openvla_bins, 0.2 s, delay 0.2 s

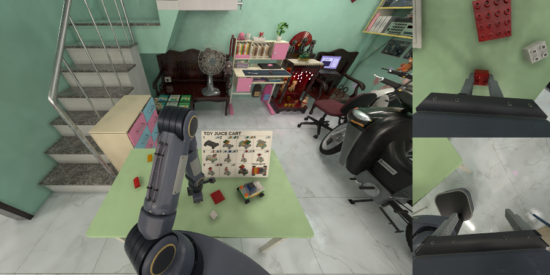R 504 385 307, 0 73 68, 87 34 -36, 110. L -50 337 765, 0 74 67, 22 66 -72, 31. Base. Camera 1505, 0 -74 -68

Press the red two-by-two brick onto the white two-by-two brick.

128 128 128 128 128 128 255 139 113 117 128 126 127 45 128 128 128
